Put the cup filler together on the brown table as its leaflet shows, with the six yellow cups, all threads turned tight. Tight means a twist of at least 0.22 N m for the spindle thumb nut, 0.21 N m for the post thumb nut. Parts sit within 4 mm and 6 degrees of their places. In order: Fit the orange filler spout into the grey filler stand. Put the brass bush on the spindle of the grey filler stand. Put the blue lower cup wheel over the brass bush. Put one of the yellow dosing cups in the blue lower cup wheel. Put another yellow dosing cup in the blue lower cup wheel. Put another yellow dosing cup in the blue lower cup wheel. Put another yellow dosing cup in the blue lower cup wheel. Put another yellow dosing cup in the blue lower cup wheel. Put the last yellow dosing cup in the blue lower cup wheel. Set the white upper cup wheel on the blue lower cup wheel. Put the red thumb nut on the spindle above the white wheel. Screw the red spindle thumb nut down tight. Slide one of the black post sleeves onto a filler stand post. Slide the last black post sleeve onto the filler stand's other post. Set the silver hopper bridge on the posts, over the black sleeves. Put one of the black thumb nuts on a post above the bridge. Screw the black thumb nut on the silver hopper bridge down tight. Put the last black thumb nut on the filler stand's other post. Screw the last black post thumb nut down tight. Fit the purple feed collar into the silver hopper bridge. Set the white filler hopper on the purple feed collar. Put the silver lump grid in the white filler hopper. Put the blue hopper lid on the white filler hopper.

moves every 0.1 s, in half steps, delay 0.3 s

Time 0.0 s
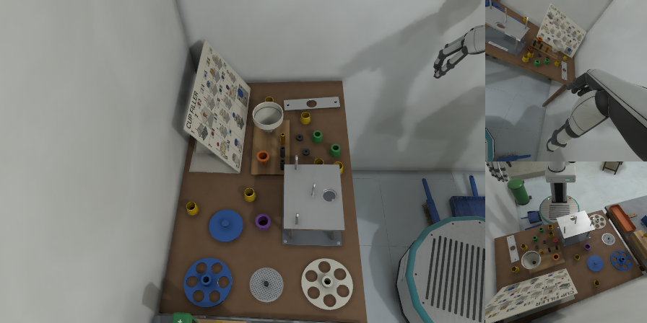C557 R650725461501600500407501537136t521485675i530648677m506649678r482650673l460647646e694629357

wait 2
Ri501500500m501500500r500485502l500497502
Ri503500500m502500500r501441491l502469509
Rm503500500r502417458l509424494
Ri502501500r503432425l510415454
Rr502471436l506448436
Ri501500500r501495468l501487452
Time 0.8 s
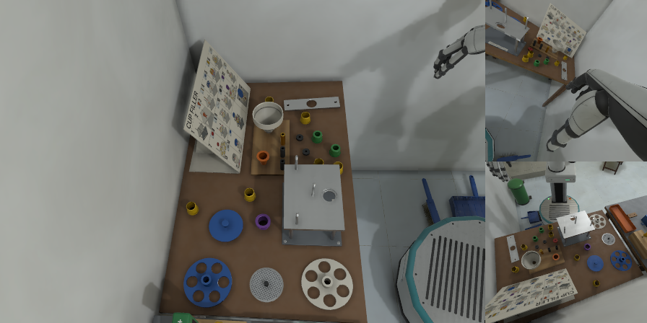C557 R650725461501600500407501537136t521485675i532648677m507649678r483605669l462624654e694629357

Rr501500493l500502483
Ri500499500r501500497l501502492
R489496493498502500500t500506502i500494501m500494500r500501498
R470492483496504498500t500511501i500490500m500488500
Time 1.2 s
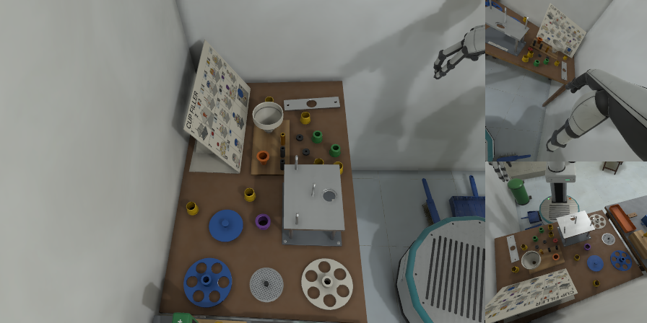C557 R650725461501600500407500537136t521484675i533647677m509649678r485556596l469554590e694629357

R445490470492508497500t500511501i501494499m500488500
R426490460488512497500t500511500m500488500
R412490453486512495500t500511500i500494499m500488500
R410490451486514495500t500512500i500490500m500488500
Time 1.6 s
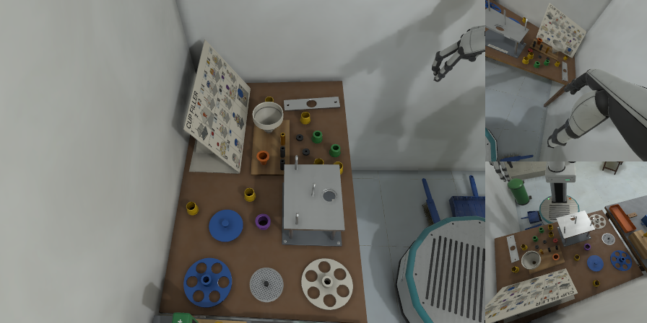C557 R646724459502600498408502539123t522493677i533636680m509640678r486557594l470555585e694629356

R410492451484516496500t500511500i500490500m500488500
R408490451484516496500t500511500i500489500m500488500
R408490451482518496500t500510500i500490500m500488500
R410492451482518496500t500510500i500489500m500490500
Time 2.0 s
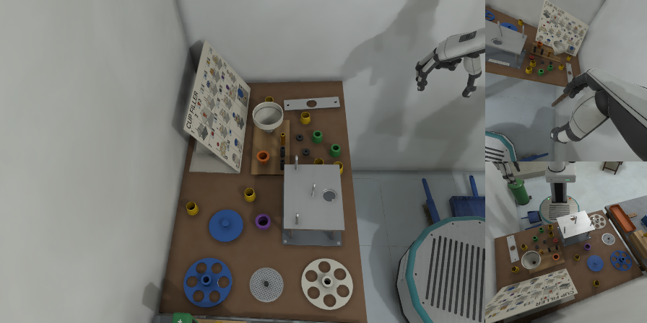C557 R627722449505599486413511548097t522507677i534627678m509625678r486557594l470555585e694629354

R410494453482518496500t500509500i500490500m500495500
R408492453482518496500t500502500i500495500m500497500
R408492451482518496500t500502500i500497500
R410492451482518496500i500498500m500498500
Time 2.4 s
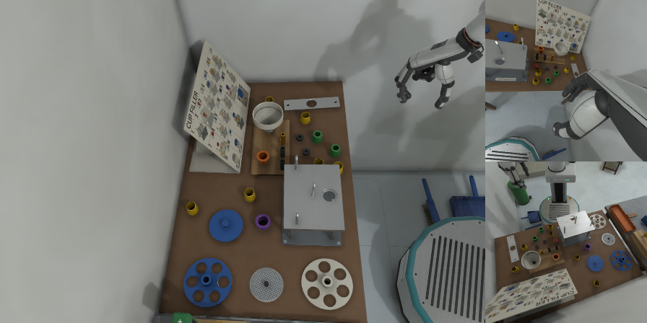C557 R607720438507596473421522557070t522520677i534613678m509610678r486557594l470555585e691629358

R412492451482518496500t500508499i500495499m500496499r500500498l500500498
R412494451482516496500t500501500i500499500m500499500r500500501l501500500
R410494451482516496500t499500500i500501500m500501500r500500501l500500501
R412494453482516496500t500498500l500500501
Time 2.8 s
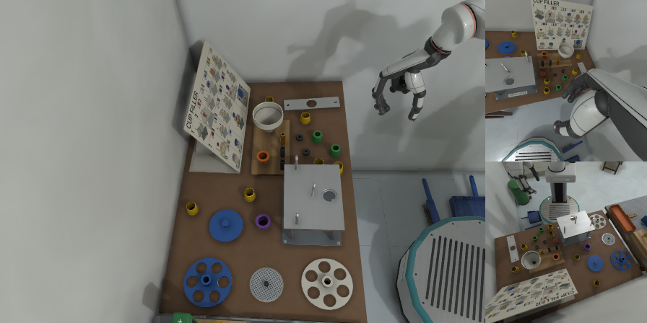C557 R589719428507592461430532563064t522523677i534609678m509608678r486557594l470555585e683630365

R414494453484514496500
R418496454486514497500
R432496459490510499500
R451496471
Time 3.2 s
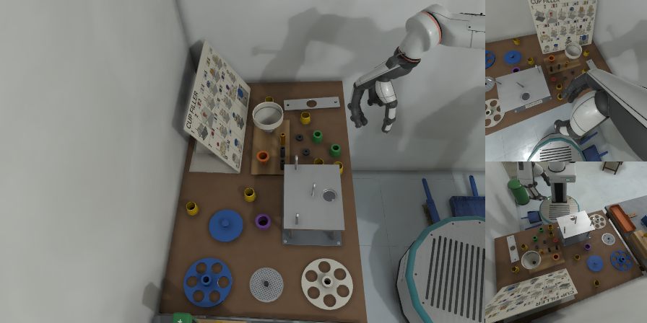C557 R567717416505585447441545567061t521525676i534608678m509608678r486557594l470555585e672633370

R474496483498502502500
hold
hold
hold
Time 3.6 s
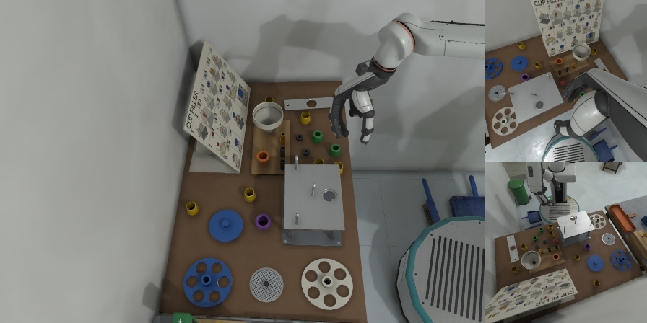C557 R554717409504582443445550567061t522525676i534608678m509608678r486557594l469555585e662637373

hold
hold
hold
R504498500
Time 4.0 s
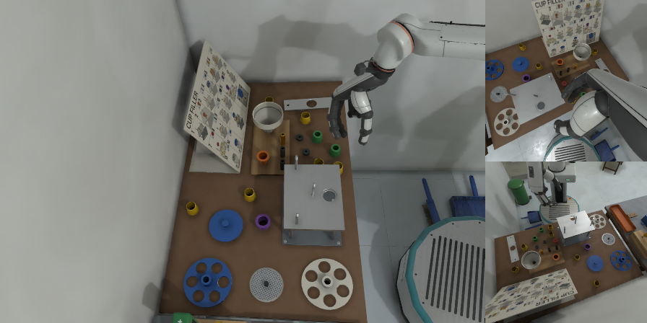C557 R552716408503581442445550567061t522525676i534608678m509608678r486557594l469555585e661637373

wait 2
R502498500
B504501503
B514504511
B527507521
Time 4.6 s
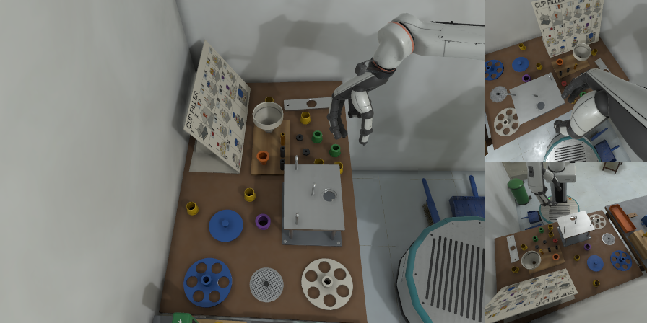C557 R553716408503581442445550567061t522525676i534608678m509608678r486557594l469555585e661637373

B539511530
B549514538
B555516543
B557517545
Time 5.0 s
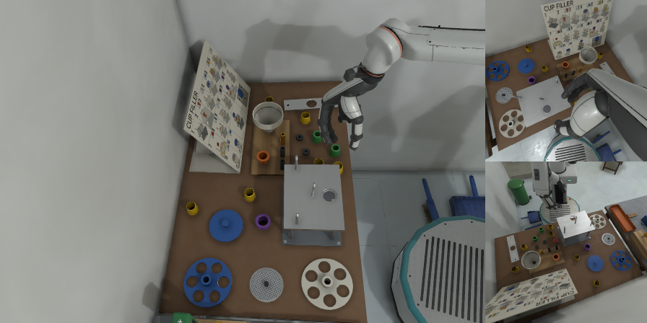C557 R542716402505581442442550565062t521525676i534608678m509608678r486557594l469555585e655637372

B557517545
B554516543
B547513537
B537510530
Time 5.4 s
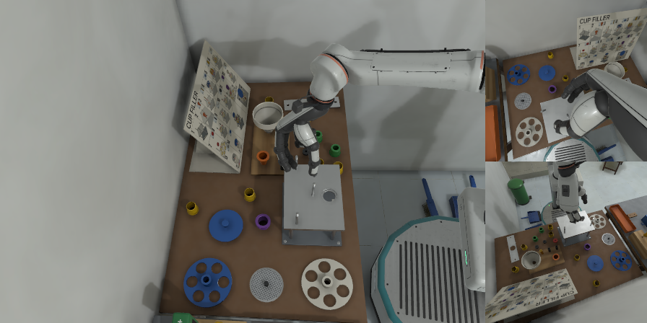C557 R511716381513581443435550557062t522525676i534608678m509608678r486557594l469555585e628637367

B524507520
B512503509
hold
hold
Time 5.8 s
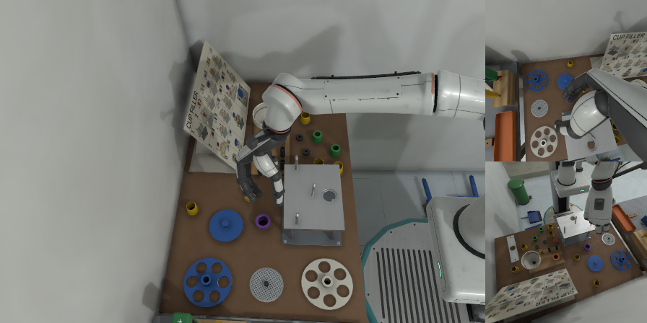C557 R491717363519581445429550550062t522525676i534608678m509608678r486557594l469555585e605637359

hold
hold
R502502500
R502510500e500514500
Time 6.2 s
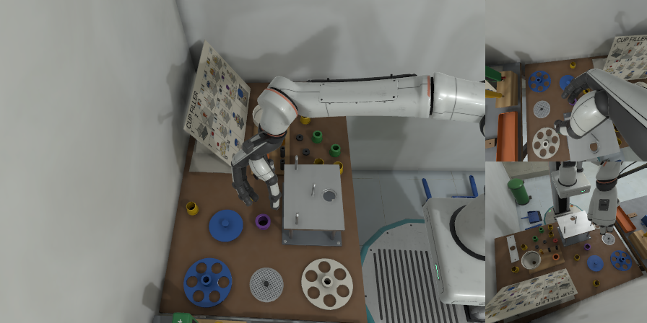C557 R488716361519581445429550549062t522525676i534608678m509608678r486557594l469555585e602637358

R502526500e500532500
R502542500e498542500
R502552500e498542500
R502546500e500540500
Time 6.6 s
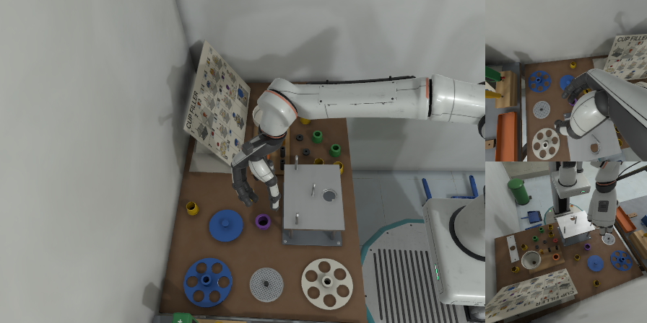C557 R488717361519581445429550549062t522525676i534608678m509608678r486557594l469555585e602638358

R504540500e500540500
R504536500e502540500
R502536500e500540500
R502530500e500540500
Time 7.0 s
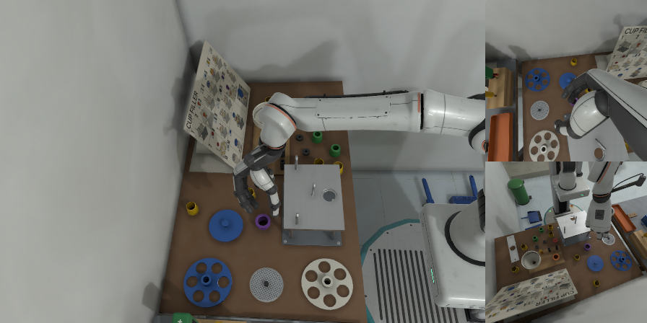C557 R488728361520581445429550549062t522525676i534608678m509608678r486557594l469555585e602647358

R502516500e500530500
R502502500
hold
hold
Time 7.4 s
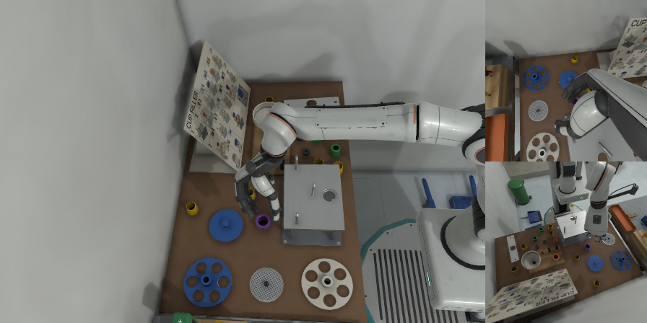C557 R488737361519581445429550549062t522525676i534608678m509608678r486557594l469555585e602656358

hold
R502504518504500500500
R504506541508500503500
R506514563512502505500
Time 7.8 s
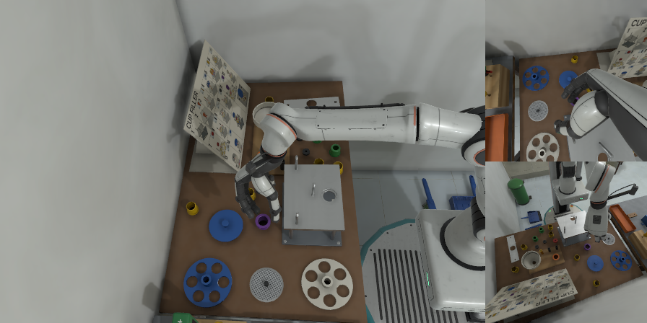C557 R488736361519581445429550549062t522525676i534608678m509608678r486557594l469555585e602657358

R508520577516502506500
R508526585520504506500
R507530587521504506500
R508532585523504508500
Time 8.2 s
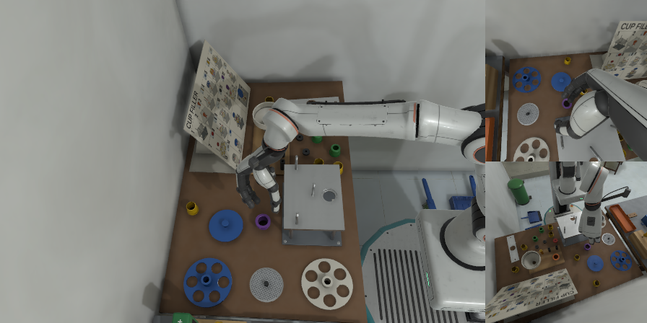C557 R489739371517585451428545553062t522525676i534608678m509608678r486557594l469555585e603657359

R507534587525504509500
R508534583525502509500
R508536585525504509500
R508534585525504509500
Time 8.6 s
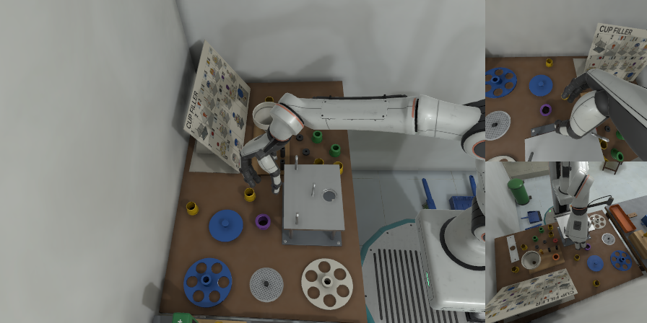C557 R489746388513592462427535560062t522525676i534608678m509608678r486557594l469555585e604657362

R510536585525504509500
R508536583523504508500
R508538583523504508500
R506538577521502506500
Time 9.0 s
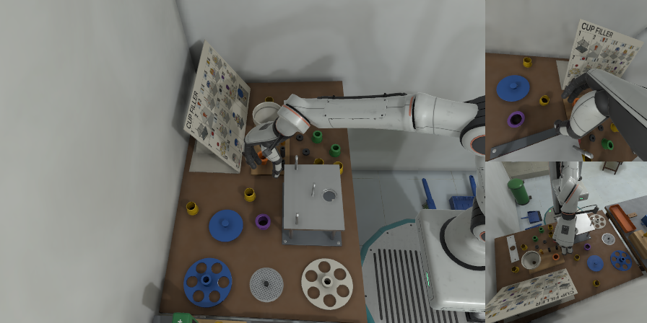C557 R491755411506598481427518566062t522525676i534608678m509608678r486557594l469555585e604657364

R507536569518502506500
R505532551512502505500
R505528531508502503500
R503516514
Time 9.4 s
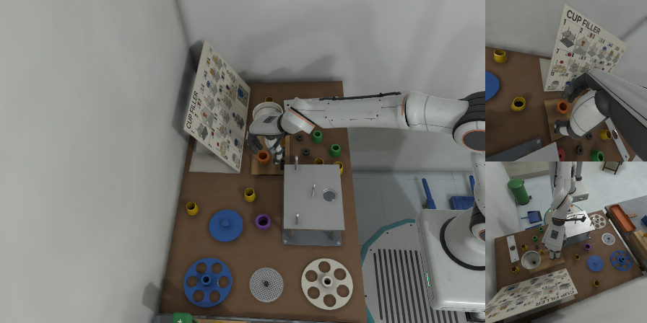C557 R492764429502600495428505569062t522525676i534608678m509608678r486557594l469555585e603659367

hold
hold
hold
hold
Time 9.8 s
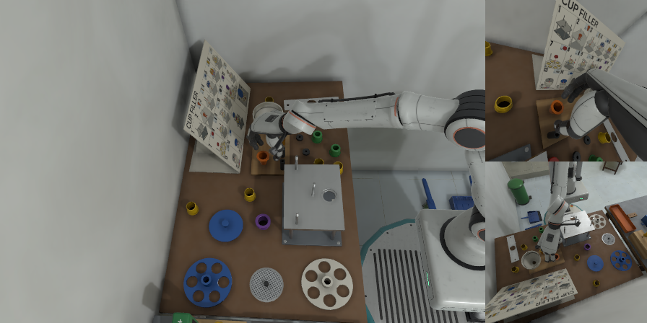C557 R492769435501600499429501570062t522525676i534608678m509608678r486557594l469555585e601660370

hold
R500498496
hold
hold
hold
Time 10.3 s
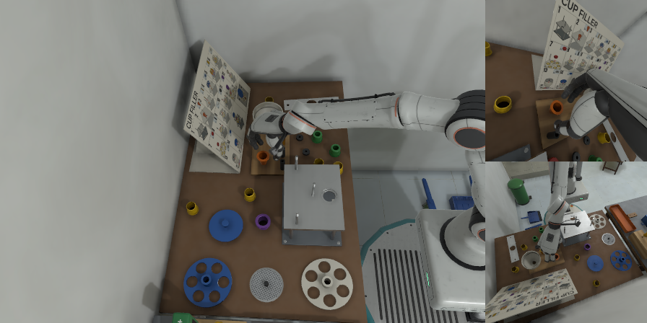C557 R492769435500600500429500570062t522525676i534608678m509608678r486557594l469555585e601660370

R494506501
R485516505
R485528505
R492534503t500503500i500497500m500497500
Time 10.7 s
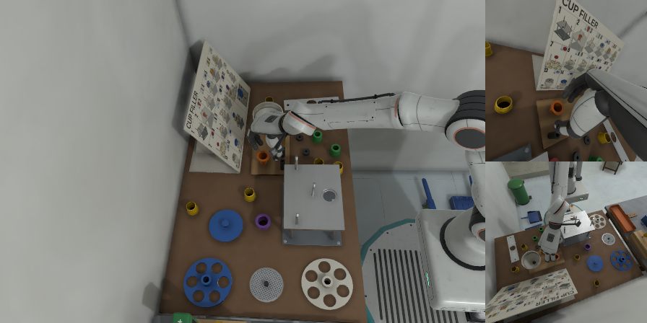C557 R492769435500600500429500570062t522525676i534608678m509608678r486557594l469555585e601660370

R498532500502500502500t500502500i500499500m500499500
R502524500t500506500i500497500m500498500r500500498l501500498
R502510500t500499500i500499500m501500500r500500499l501500500
Rt500504500i500497500m500497500l500500499
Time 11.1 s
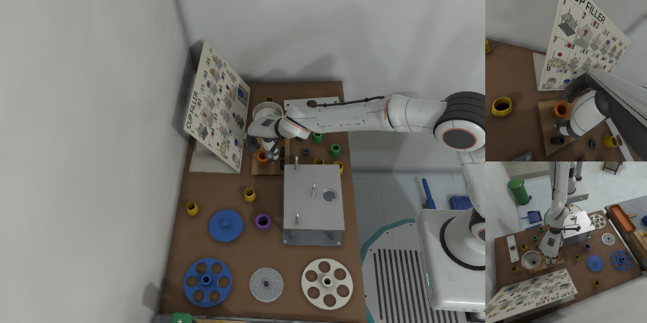C557 R489774436501600500429501570060t522525676i534607678m509607678r486557594l469555585e596663372

Rt500501500m500498500r500500501l500500501
Rt500503500m500499500l501500500
Rt500506499i500496499m500497499r500501498l501501498
Rt500504500i500495500m500495500r500500501l501500500
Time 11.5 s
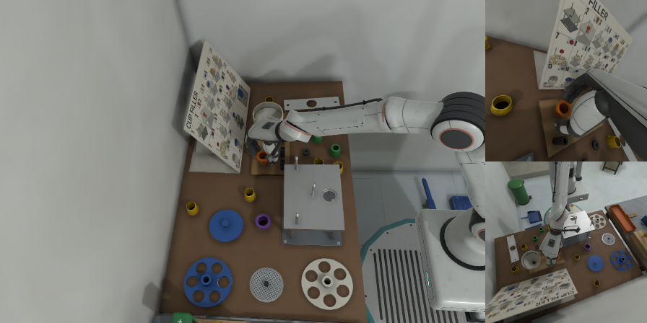C557 R489778436500600500429500570053t522529676i534604678m509604678r486557593l470555584e595664372

Rt500503500r500500501l500500501
Rt499502501i500496501m500496501
Rt499503500i500495500m500496500
Rt500503500i500494500m500495500
Rt500499500i500499500m500495500
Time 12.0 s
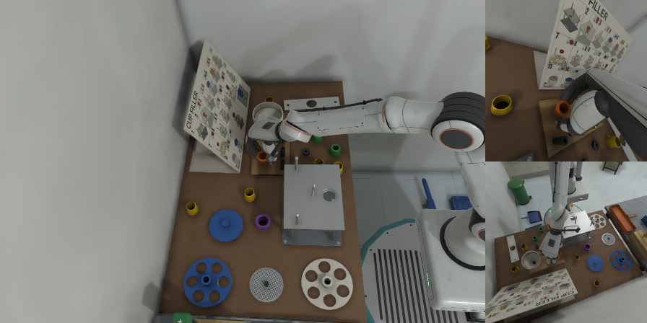C557 R489778436500600500429500570043t522534676i534599678m509599678r486557594l470556584e595664372

Rt500503499i500498499m500499499
Rt501509498i499496498m500498498r500500497l500500497
Rt501511498i499495499r500500496l501500496
Rr500500496l501501496
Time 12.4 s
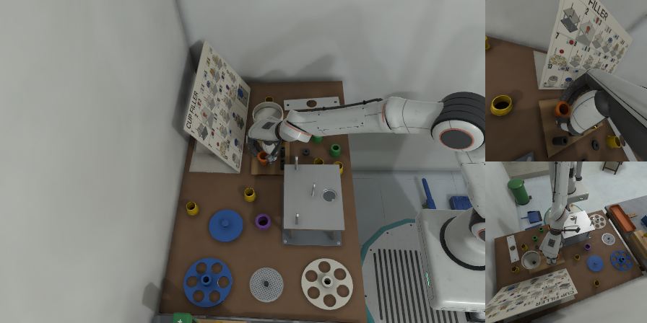C557 R489778436500600501429500570039t521535677i534595679m509595678r486557594l470556585e595664372

Rr500500496l501501496
Rm500497500r500500496
Rm500496499r500501496l501501497
R502494498i499494498r500501496l500501497
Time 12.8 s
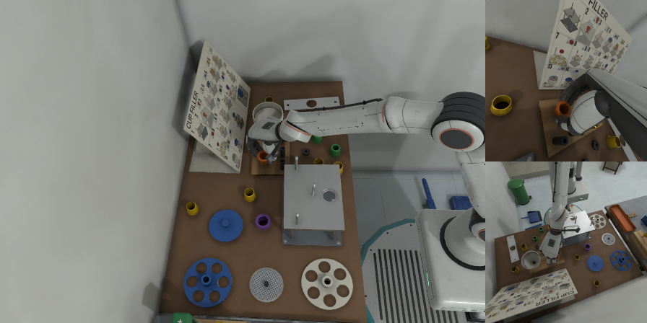C557 R489778436500600500429500570037t521537676i534595678m509596677r486557590l470556581e595664372

R502480498r500501496l500501497
R502464500t501509498r499501496l500501497
R502446500t501510498r499501497l500501497
R506434501r499502498
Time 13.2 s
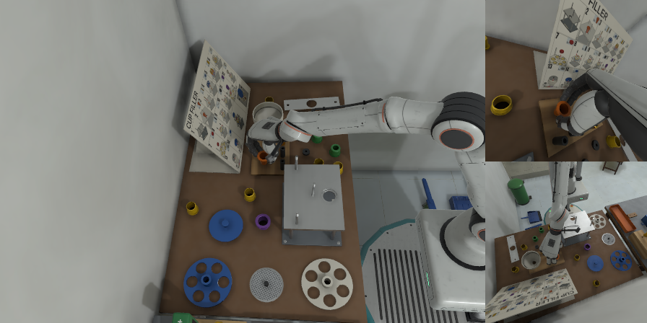C557 R489778436500600500429500570037t521537676i534595678m509596678r486558586l470557577e596664372

R516418500500506500500t501511498m500496499r500502498
R530412497498512500500t501512498i499494499
R547412491498514500500r500502499
R564424486500516498500i499493499m500495499
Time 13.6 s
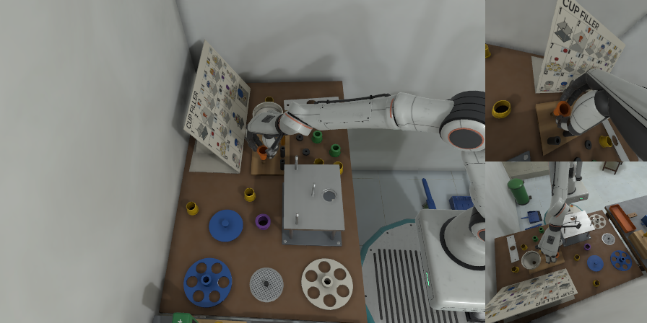C557 R489769436500600501429499570037t521537676i534595678m509596677r486559581l469559573e599661370

R577440477500516498500
R584454468498518498500
R587468456498518498500
R588478446500518496500
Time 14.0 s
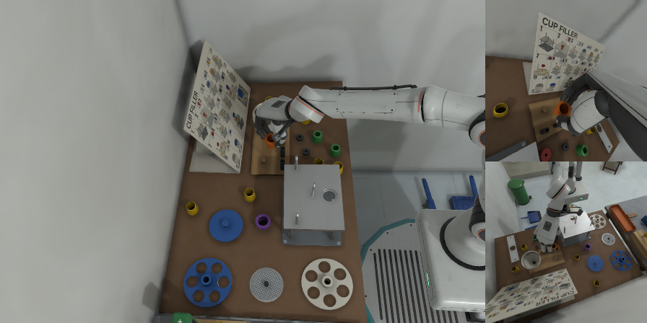C557 R499749435499600500436499577037t521537677i534595678m509596678r486561580l469559573e611655364

R583488438498520496500
R575494429498520496500
R568500422498518496500
R560502418498518496500
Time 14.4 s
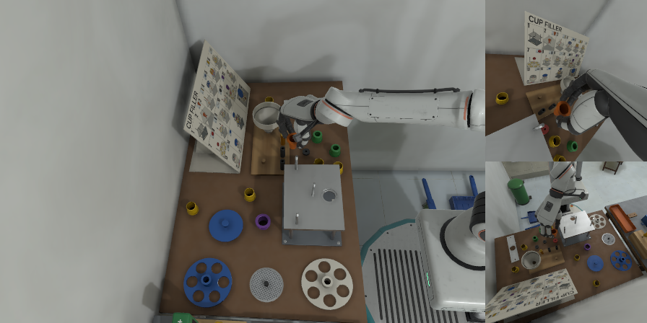C557 R517742425498600501448498585037t521537677i534595678m509596678r486561580l469559573e628650354

R551504413496518496500
R543508408496516496500
R531512409498514496500
R521514414496512496500
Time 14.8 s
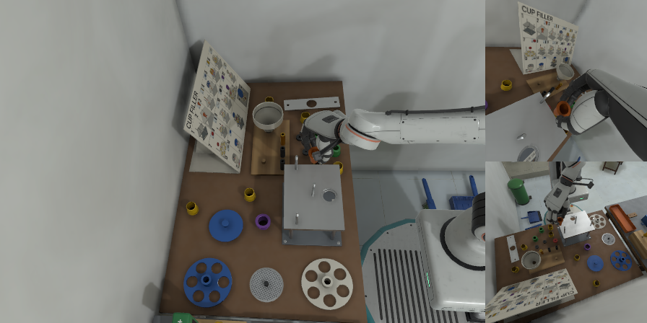C557 R532741409498600501461498592037t521537677i534595678m509596678r486561580l469559573e644649347

R511516431496508496500
R503518454
R500512478
hold
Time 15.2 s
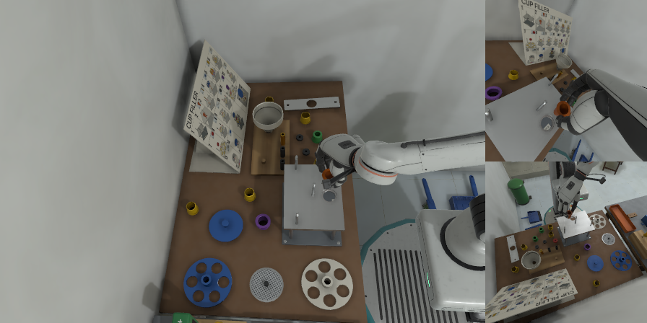C557 R539743389498600502471498596037t521537677i534595678m509596678r486561580l469559573e652650348

hold
R500500500
hold
hold
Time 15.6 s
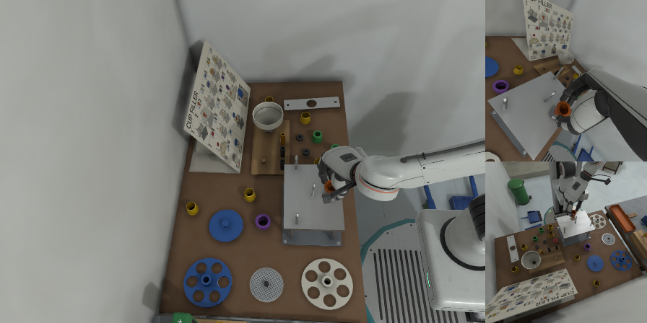C557 R539745383500600501473499596037t521537677i534595678m509596678r486561580l469559573e651650349

hold
R500500502
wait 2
R500500500
hold
R500502502
R498506502498500498500
R496510504499500494500
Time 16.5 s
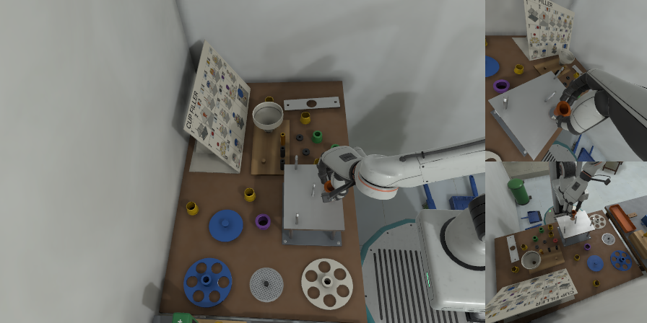C557 R539745383500600500473500596037t521537677i534595678m509596678r486561580l469559573e651650349

R496510504499500494500
R500510502
R502510500
R502510500
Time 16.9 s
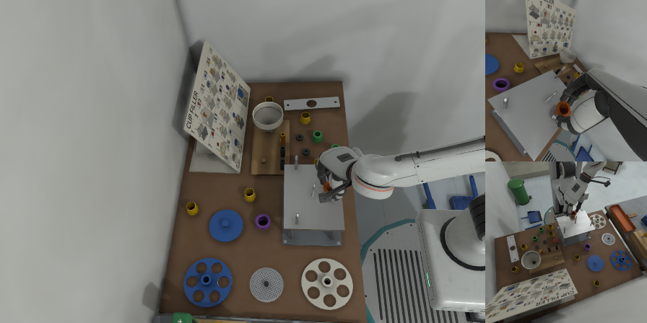C557 R538747384503600500472501596037t521537677i534595678m509596678r486561580l469559573e649649349

R500510500
R500508500
R502506500
R502504500
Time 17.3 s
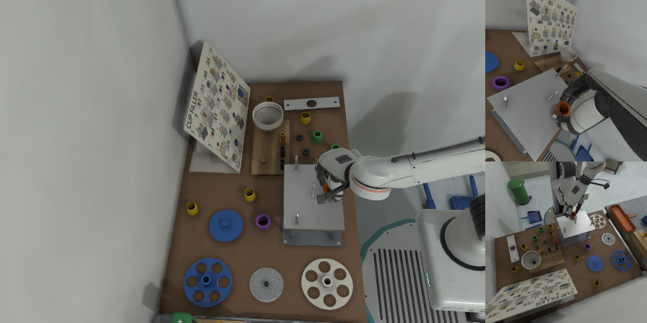C557 R538749384503600499473502596037t521537677i534595678m509596678r486561580l469559573e647649349

R500504502
R500504502
R500506500498500500500
R500508500
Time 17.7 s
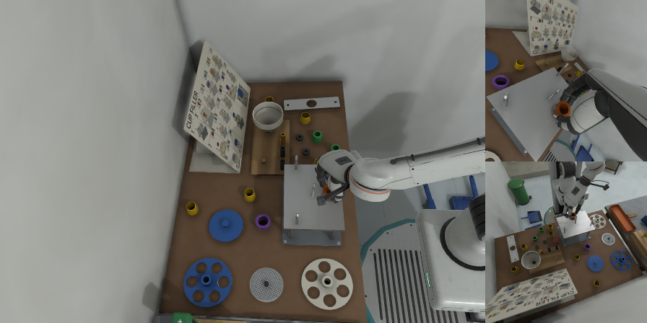C557 R538751384503600499473502596037t521537677i534595678m509596678r486561580l469559573e646649349

R500510500
R502510500
R502510500
R502510500
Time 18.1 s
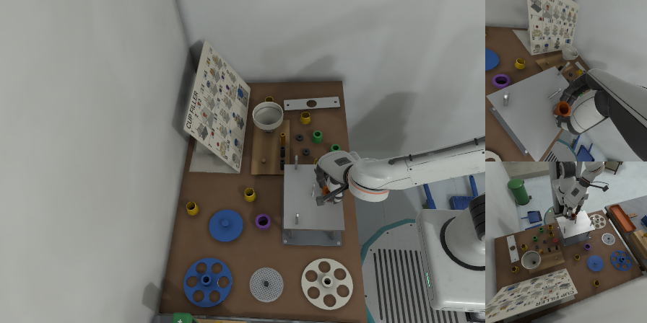C557 R538752384504600498473503596037t521537677i534595678m509596678r486561580l469559573e645649349

R500508500
R500504500
R502504500
R502504500
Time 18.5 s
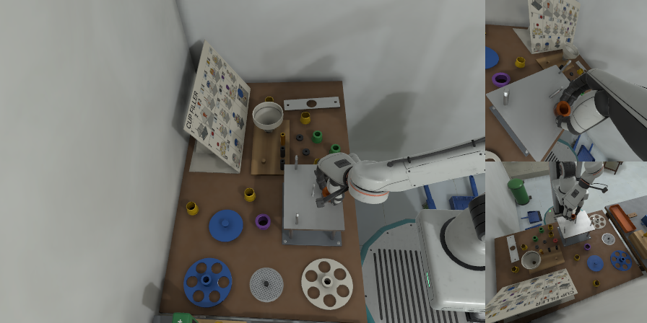C557 R538754384504600498473503596037t521537677i534595678m509596678r486561580l469559573e645649349

hold
hold
Rt501508498i499496499m500497499
Rt500502500i500499500m500499500
Rt500499500i500501500m500501500
